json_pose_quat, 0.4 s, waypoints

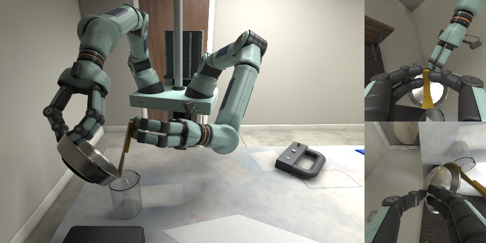R 904 48 210, 70 12 -70, -24 97 -7, 0, tips 0 -11 176, 15 10 177, -15 12 178. L 842 167 218, 64 -69 33, -66 -72 -22, 9, tips 0 18 158, 15 -13 160, -15 -14 160. Camera 1185 387 411, -87 -26 -42, -28 96 0
{"right": {"position": [0.904, 0.048, 0.210], "rotation": [0.386, -0.123, 0.914, 0.016], "gripper": 0.000, "thumb": [0.000, -0.011, 0.176], "index": [0.015, 0.010, 0.177], "middle": [-0.015, 0.012, 0.178]}, "left": {"position": [0.842, 0.167, 0.218], "rotation": [0.240, 0.498, -0.291, 0.781], "gripper": 0.009, "thumb": [0.000, 0.018, 0.158], "index": [0.015, -0.013, 0.160], "middle": [-0.015, -0.014, 0.160]}}

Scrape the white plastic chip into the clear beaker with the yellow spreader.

{"right": {"position": [0.902, 0.048, 0.212], "rotation": [0.388, -0.121, 0.914, 0.019], "thumb": [0.000, 0.013, 0.163], "index": [0.015, -0.012, 0.166], "middle": [-0.015, -0.019, 0.160]}, "left": {"position": [0.829, 0.176, 0.227], "rotation": [0.240, 0.498, -0.292, 0.780], "gripper": 0.000, "thumb": [0.000, 0.000, 0.146], "index": [0.015, 0.000, 0.152], "middle": [-0.015, -0.001, 0.153]}}
